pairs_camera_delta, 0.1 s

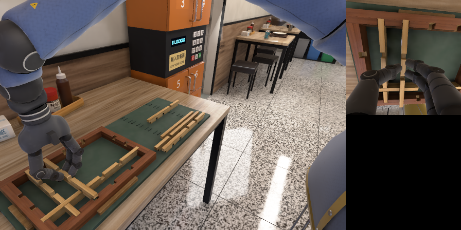R -305 158 567, 5 84 54, 56 -47 68, 5, tips 0 -15 176, 15 13 178, -15 14 178. Base. Camera 489, 4 -86 -50

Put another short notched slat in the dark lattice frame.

position x=-1 y=+2 z=+2 rotation rx=-0.2 ry=+0.1 rz=-0.2 grip=-5 thumb thumb_x=+0 thumb_y=+26 thumb_z=-15 index index_x=+0 index_y=-21 index_z=-10 middle middle_x=+0 middle_y=-22 middle_z=-10 | base forward=+0 left=+0 turn_left=+0.0
